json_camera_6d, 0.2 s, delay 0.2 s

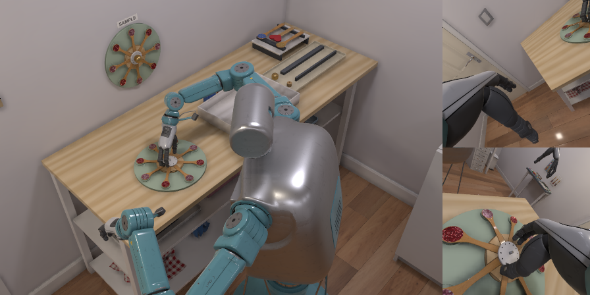R -199 39 1833, 2 72 69, -38 64 -66, 61, tips 16 9 125, 24 84 125, 6 84 125. L -288 282 1385, 2 73 69, 84 36 -41, 96, tips 15 12 123, 21 -106 124, 4 -106 125. Base. Camera 2120, -2 -73 -68
{"right": {"position": [-0.199, 0.039, 1.833], "rotation": [0.925, 0.249, -0.287, -0.379, 0.644, -0.664], "gripper": 0.061, "thumb": [0.016, 0.009, 0.125], "index": [0.024, 0.084, 0.125], "middle": [0.006, 0.084, 0.125]}, "left": {"position": [-0.288, 0.282, 1.385], "rotation": [0.547, -0.583, 0.601, 0.837, 0.361, -0.411], "gripper": 0.096, "thumb": [0.015, 0.012, 0.123], "index": [0.021, -0.106, 0.124], "middle": [0.004, -0.106, 0.125]}, "base": [0.000, 0.000, 0.000]}

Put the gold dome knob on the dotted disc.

{"right": {"position": [-0.225, -0.003, 1.775], "rotation": [0.925, 0.247, -0.288, -0.379, 0.638, -0.670], "gripper": 0.065, "thumb": [0.015, 0.007, 0.125], "index": [0.024, 0.087, 0.125], "middle": [0.006, 0.087, 0.125]}, "left": {"position": [-0.288, 0.282, 1.385], "rotation": [0.547, -0.583, 0.601, 0.837, 0.361, -0.411], "gripper": 0.096, "thumb": [0.015, 0.012, 0.123], "index": [0.021, -0.106, 0.124], "middle": [0.004, -0.106, 0.125]}, "base": [0.000, 0.000, 0.000]}
